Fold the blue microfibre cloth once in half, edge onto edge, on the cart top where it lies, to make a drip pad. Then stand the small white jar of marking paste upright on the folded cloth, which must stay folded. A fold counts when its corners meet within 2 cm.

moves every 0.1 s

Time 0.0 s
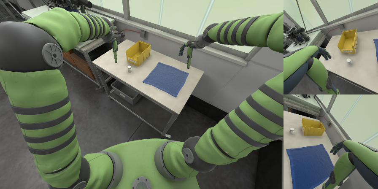C555 R575615406500600500486500599118t515472641i523610644m506610644e589524293 L458613417500600500514500401118t515527641i523390644m506390644e448530300

R499499499t500501500 L499499499m500501500
R502501501500501500500t500506502i500494500m500494500 L506501497500501500500t500495502i500506500m500506500
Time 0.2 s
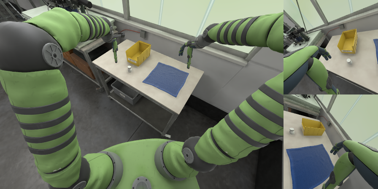C555 R575615406500600500486500599118t515474641i523610644m506610644e589524293 L458613417500600500514500401118t515527641i523390644m506390644e448530301

R506504505500503500500t500511502i500488500m500488500 L517504493500503500500t500489502i500512500m500512500
R511509510500505500500t500511504i500488500m500488500 L532508489500505500500t500489501i500512500m500512500
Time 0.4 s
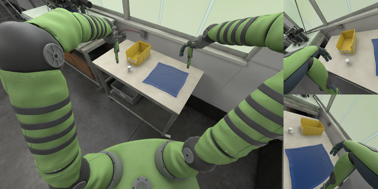C555 R576616407500600500488500599105t515481643i523601644m506601644e589525294 L462614416500600500512500401105t515519643i523399644m506399644e449530300

R515513514499507500500t500511501i500488500m500488500 L543511485499507500500t500492503i500512500m500512500
R518516516499508500500t500509499i500488500m500488500 L551514483499508500500t500489500i500512500m500512500
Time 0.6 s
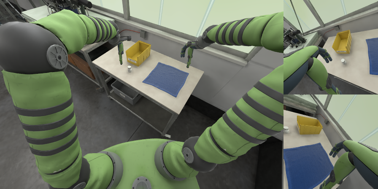C555 R579619410500600499492501600090t515488645i523593644m506594644e589525296 L470616414500600499508499400094t515515645i523407644m506406644e452529299

R519517517499509500500t500505498i500488500m500488500 L556516481499509500500t500486501i500512500m500512500
R519518518500510500500t500505500i500488500m500488500 L558517481499510500500t500490499i500512500m500512500
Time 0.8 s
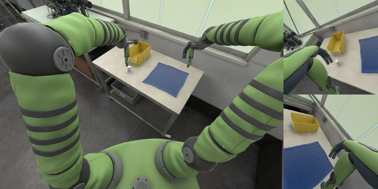C555 R582622412499600498496502600081t515491643i523587644m506588644e588527300 L478618411500600499504499400078t515506645i523413644m506413644e455530299

R520518518500510500500t500506501i500488500m500488500 L558517480499510500500i500512500m500512500
R519519518500510500500i500488500m500488500 L558517481499510500500i500512500m500512500
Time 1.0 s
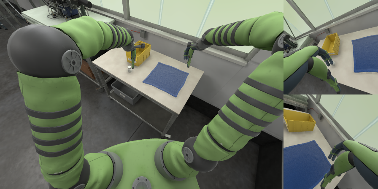C555 R586626417499600498504502600069t515493645i523577644m506578644e587528305 L491622407499600498496498400067t515505645i523423644m506423644e459530298

R519520517499509500500t500507499i500488500m500488500 L558518480499509500500t500495499i500512500m500512500
R518520517499509500500t500507501i500488500m500488500 L557519481499509500500t500494501i500512500m500512500
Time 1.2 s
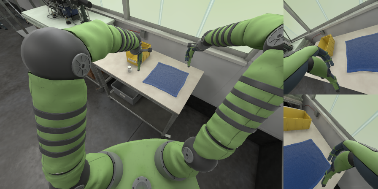C555 R590630420499600497509503600057t515498644i523569644m506570644e586530309 L501626404499600497491497400056t515502645i523431644m506431644e464531298

R518520517499510499500t500511502i500495500m500490500 L558520481499510500500t500489501i500505500m500506500
R518521517500510499500t500512502i500495500m500495500 L557520481499510500500t500489501i500505500m500505500
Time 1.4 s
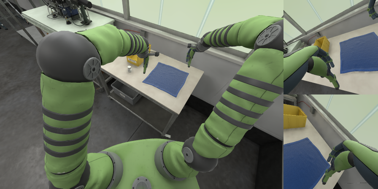C555 R593634423499600496516504599045t515505646i523565644m506563644e585532314 L511629401498600497484497401045t515495646i523435644m506435644e468533298

R517522517500510499500t500511501i500496500m500497500 L557520481499510500500t500488501i500504500m500504500
R517522516500509500500t500511500 L556522481499509500500t500488501m500503500
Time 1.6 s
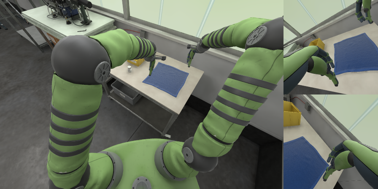C555 R596638426499600496522504598036t515512647i523562644m506562644e584534318 L521633397498600496479496402035t515488646i523438644m506438644e473534299

R517523516499509500500t500507500i500499500 L557522481499509499500t500495501i500504499m500502499
R516524515499509500500t500508501i499494498m500497499 L555524481500509499500t500485501i499510497m500505498
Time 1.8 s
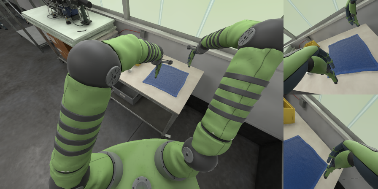C555 R599642429498600496527505596029t515517647i523561644m506561644e583537323 L532638394498600496473495404028t515483647i523441643m506439643e478537299

R515524514500510500500t499502500i500500499m500500499 L555525481500510499500t500497500i500499500m501500500
R514525513500510500500t500505500i500498499m500499499 L554527482499510500500t500493500i500502499m500501500
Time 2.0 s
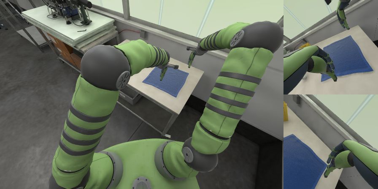C555 R602647432498600495533505594026t515519647i523559643m506560643e582540327 L542642391498600496467495406021t515477647i523442643m506440643e483540300

R514526512500510500500t500513500i499495498m500497499 L554528482499510500500t500503499i501495501m500497501
R513527512499509500500t500502500i500500501m500500501 L552530483499510500500i500497501
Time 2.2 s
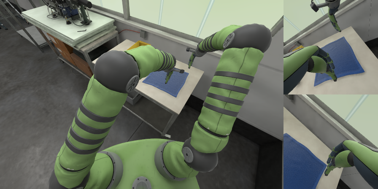C555 R605652434497600495538506592015t515527647i522556642m506559642e580543332 L551648388497600495462494408022t515477647i523441643m506439643e488544301

R512528511499510500500t500496500i501504502m500502501 L551533483499510500500
R510527510499509499500i501505502 L547534484499509500500
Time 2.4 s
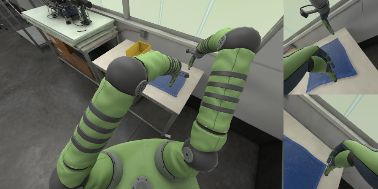C555 R607657436497600494544507590023t515522647i523560644m506561644e579547336 L560654385496600494456493410025t515479647i523439644m506438643e493549302

R509526508500509499500 L541534486499508500500
R506522506500507499500 L532530488500507499500
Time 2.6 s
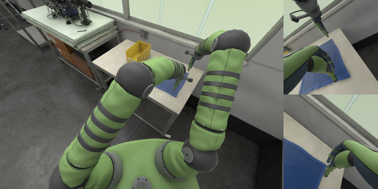C555 R609662438497600494549507587026t515520647i523561644m506561644e577551340 L568660383496600494452493413025t515479647i523439644m506438643e498554304

R505517504500506500500 L524526491500506499500
R501510502 L514517494
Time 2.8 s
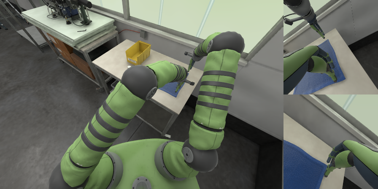C555 R609665439496600494551507585026t515520647i523561644m506561644e576553343 L572664381496600494449493415025t515479647i523439644m506438643e500558305

R501504500 L506509497
hold
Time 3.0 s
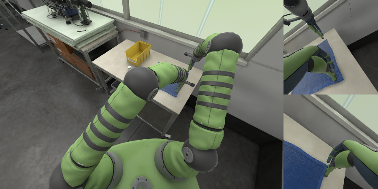C555 R609666439496600494552507585026t515520647i523561644m506561644e576554343 L573666381496600494448493415025t515479647i523439644m506438643e502559305

hold
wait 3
R499497498 L499498498
